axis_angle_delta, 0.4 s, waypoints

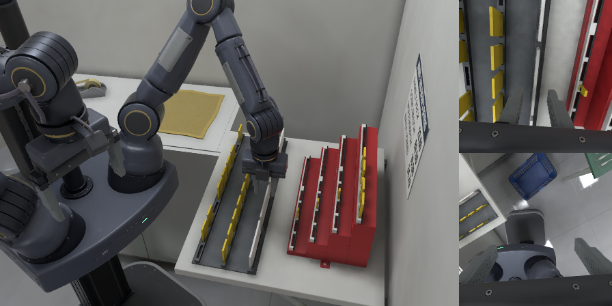R 377 -147 476, 0 0 -100, 0 -100 0, 110. L 390 305 104, 0 0 -100, 90 43 0, 34. Base. Camera 886 -371 978, -50 56 -66, 77 63 -6

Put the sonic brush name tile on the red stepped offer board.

right position: 0.0 0.0 0.0; rotation: 0.39 -0.92 -0.05 0.1
left position: 0.0 -0.1 -5.2; rotation: -0.67 0.74 0.07 0.2
base: 0.0 0.0 0.0
